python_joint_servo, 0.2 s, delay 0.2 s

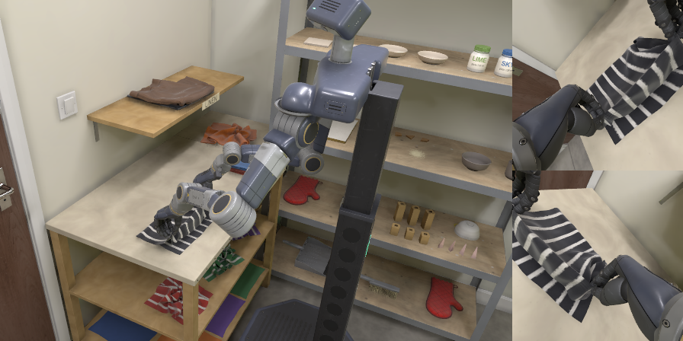R joints -48 14 18 78 -16 -60 21, 467 21 867, -6 -1 -100, 98 21 -7, 0, tips 15 41 124, 22 50 126, 6 44 124, -13 47 122, -27 49 109. L joints 71 55 -117 88 35 -37 31, 465 248 867, -7 2 -100, -97 25 7, 0, tips 15 -43 122, 21 -56 125, 5 -56 124, -12 -52 122, -28 -55 109. Torso joints 732. Base. Camera -208 1265 1837, 30 -81 -50, -92 -39 7
right.servo_j([-0.831, 0.241, 0.307, 1.358, -0.271, -1.039, 0.374])
right.gripper.move(0.000)
right.move_thumb(0.015, 0.041, 0.124)
right.move_index(0.022, 0.050, 0.126)
right.move_middle(0.006, 0.044, 0.124)
right.move_ring(-0.013, 0.047, 0.122)
right.move_little(-0.027, 0.049, 0.109)
left.servo_j([1.236, 0.966, -2.041, 1.535, 0.611, -0.640, 0.536])
left.gripper.move(0.000)
left.move_thumb(0.015, -0.043, 0.122)
left.move_index(0.021, -0.056, 0.125)
left.move_middle(0.005, -0.056, 0.124)
left.move_ring(-0.012, -0.052, 0.122)
left.move_little(-0.028, -0.055, 0.109)
torso.move(0.732)
base.move(0.000, 0.000, 0.000)

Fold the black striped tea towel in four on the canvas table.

right.servo_j([-0.830, 0.245, 0.307, 1.359, -0.274, -1.045, 0.375])
right.move_thumb(0.020, 0.077, 0.104)
right.move_index(0.018, 0.027, 0.113)
right.move_middle(0.005, 0.037, 0.119)
right.move_ring(-0.013, 0.046, 0.122)
left.move_thumb(0.015, -0.046, 0.121)
left.move_index(0.021, -0.053, 0.123)
left.move_middle(0.004, -0.056, 0.124)
left.move_ring(-0.012, -0.053, 0.122)
left.move_little(-0.027, -0.055, 0.109)
